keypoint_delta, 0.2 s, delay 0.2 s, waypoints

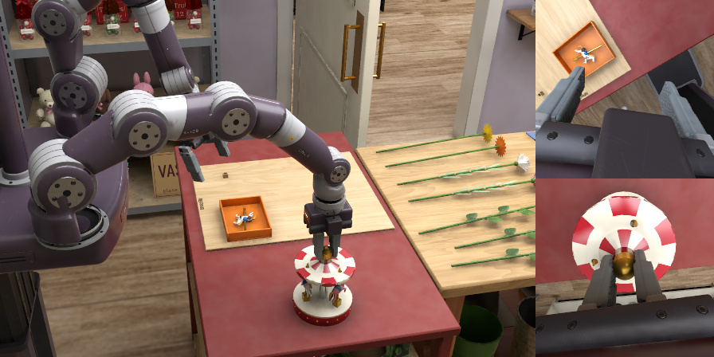R 135 929 1148, 1 100 1, 97 -1 26, 25. L -129 810 1323, 29 96 0, -53 16 -84, 94. Base. Camera 1093, 0 54 84, 100 -1 0

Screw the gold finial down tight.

R500503499523499513476500489 L501501500 B500500500
